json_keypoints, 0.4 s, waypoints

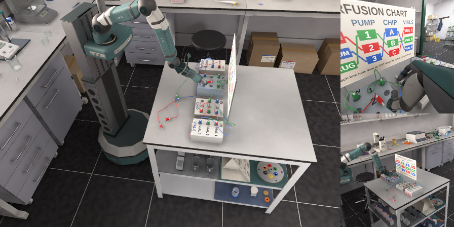R 692 92 136, 46 56 -69, 78 -62 2, 18, tips 17 23 106, 17 69 107, 6 43 74. Base. Camera 1007 -1030 1173, -30 58 -76, 91 41 -5
{"arm": {"points": [636.8, 24.5, 218.3, 677.6, 103.5, 135.6, 707.0, 80.1, 136.2], "thumb": [16.7, 23.3, 105.9], "index": [17.0, 68.7, 107.4], "middle": [6.5, 43.1, 74.2]}, "base": [0.0, 0.0, 0.000]}

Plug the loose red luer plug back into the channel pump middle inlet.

{"arm": {"points": [645.1, 53.2, 183.2, 683.3, 132.2, 100.0, 707.1, 114.9, 99.7], "thumb": [17.8, 30.4, 104.7], "index": [18.4, 61.5, 105.8], "middle": [6.5, 43.1, 71.8]}, "base": [0.0, 0.0, 0.001]}
